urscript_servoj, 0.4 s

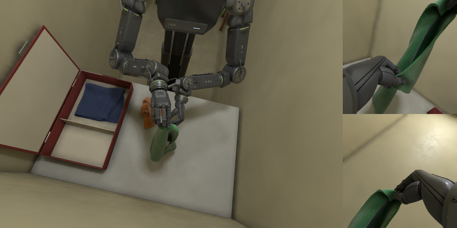R joints 38 18 -36 114 -15 -52 42, 620 -48 548, 83 18 -53, 52 11 85, 1, tips 14 32 105, 19 45 106, 4 46 107, -10 38 102, -23 40 92. L joints 33 19 -62 107 -21 -66 137, 556 -34 352, 58 -69 -44, -77 -64 0, 0, tips 11 -34 105, 19 -45 106, 2 -43 106, -10 -38 102, -23 -40 92. Torso joints 935. Base. Camera 792 -73 1097, -36 7 -93, -8 99 10
servoj([0.6579, 0.3083, -0.6319, 1.9955, -0.2533, -0.9044, 0.7402]) # right
rq_move(253) # right
set_thumb([0.014, 0.032, 0.105]) # right
set_index([0.019, 0.045, 0.106]) # right
set_middle([0.004, 0.046, 0.107]) # right
set_ring([-0.010, 0.038, 0.102]) # right
set_little([-0.023, 0.040, 0.092]) # right
servoj([0.5790, 0.3353, -1.0859, 1.8611, -0.3628, -1.1434, 2.3936]) # left
rq_move(255) # left
set_thumb([0.011, -0.034, 0.105]) # left
set_index([0.019, -0.045, 0.106]) # left
set_middle([0.002, -0.043, 0.106]) # left
set_ring([-0.010, -0.038, 0.102]) # left
set_little([-0.023, -0.040, 0.092]) # left
set_torso([0.935])
set_base([0.000, 0.000, 0.0000])

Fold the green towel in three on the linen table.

servoj([0.8694, 0.5101, -0.9118, 1.9956, -0.2809, -0.9818, 1.0885]) # right
rq_move(255) # right
set_thumb([0.018, 0.068, 0.083]) # right
set_index([0.014, 0.020, 0.094]) # right
set_middle([0.004, 0.033, 0.100]) # right
set_little([-0.023, 0.039, 0.092]) # right
servoj([0.5790, 0.3357, -1.0859, 1.8628, -0.3626, -1.1450, 2.3930]) # left
set_thumb([0.018, -0.074, 0.082]) # left
set_index([0.015, -0.022, 0.095]) # left
set_middle([0.004, -0.032, 0.099]) # left
set_little([-0.023, -0.041, 0.092]) # left
set_base([0.000, 0.000, 0.0002])
